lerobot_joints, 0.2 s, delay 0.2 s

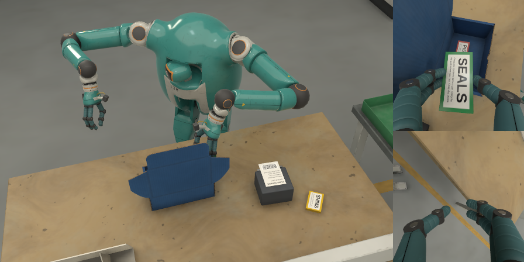R joints 51 82 -30 125 79 -75 57, 455 -269 977, 38 19 -90, 92 -8 37, 29, tips 0 -24 145, 12 22 146, -12 22 147. L joints 63 72 -34 116 81 -78 102, 503 217 1015, 39 -29 -87, -68 -74 -6, 50, tips 0 34 145, 12 -31 146, -12 -36 147. Torso joints 468. Base. Camera 1503 669 2180, -66 -30 -69, -37 93 -5
{"right_j1.pos": 50.6, "right_j2.pos": 81.8, "right_j3.pos": -29.9, "right_j4.pos": 125.0, "right_j5.pos": 79.1, "right_j6.pos": -74.6, "right_j7.pos": 56.9, "right_grip.pos": 23, "right_thumb_x.pos": 0.0, "right_thumb_y.pos": -23.7, "right_thumb_z.pos": 145.3, "right_index_x.pos": 11.5, "right_index_y.pos": 22.4, "right_index_z.pos": 146.4, "right_middle_x.pos": -11.5, "right_middle_y.pos": 22.4, "right_middle_z.pos": 146.7, "left_j1.pos": 62.9, "left_j2.pos": 72.3, "left_j3.pos": -34.0, "left_j4.pos": 116.2, "left_j5.pos": 80.6, "left_j6.pos": -77.7, "left_j7.pos": 101.7, "left_grip.pos": 40, "left_thumb_x.pos": 0.0, "left_thumb_y.pos": 33.8, "left_thumb_z.pos": 145.0, "left_index_x.pos": 11.5, "left_index_y.pos": -30.7, "left_index_z.pos": 146.4, "left_middle_x.pos": -11.5, "left_middle_y.pos": -35.7, "left_middle_z.pos": 146.6, "t1.pos": 468.1, "forward.pos": 0.0, "left.pos": 0.0, "turn_left.pos": 0.0}

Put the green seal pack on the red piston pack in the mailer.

{"right_j1.pos": 50.5, "right_j2.pos": 81.8, "right_j3.pos": -29.8, "right_j4.pos": 125.1, "right_j5.pos": 79.2, "right_j6.pos": -74.6, "right_j7.pos": 56.9, "right_grip.pos": 23, "right_thumb_x.pos": 0.0, "right_thumb_y.pos": -24.0, "right_thumb_z.pos": 145.4, "right_index_x.pos": 11.5, "right_index_y.pos": 22.3, "right_index_z.pos": 146.1, "right_middle_x.pos": -11.5, "right_middle_y.pos": 22.9, "right_middle_z.pos": 146.4, "left_j1.pos": 74.6, "left_j2.pos": 58.1, "left_j3.pos": -40.5, "left_j4.pos": 107.4, "left_j5.pos": 76.5, "left_j6.pos": -83.8, "left_j7.pos": 103.4, "left_grip.pos": 28, "left_thumb_x.pos": 0.0, "left_thumb_y.pos": 25.0, "left_thumb_z.pos": 143.4, "left_index_x.pos": 11.5, "left_index_y.pos": -27.5, "left_index_z.pos": 145.9, "left_middle_x.pos": -11.5, "left_middle_y.pos": -25.9, "left_middle_z.pos": 145.6, "t1.pos": 468.1, "forward.pos": 0.0, "left.pos": 0.1, "turn_left.pos": 0.0}
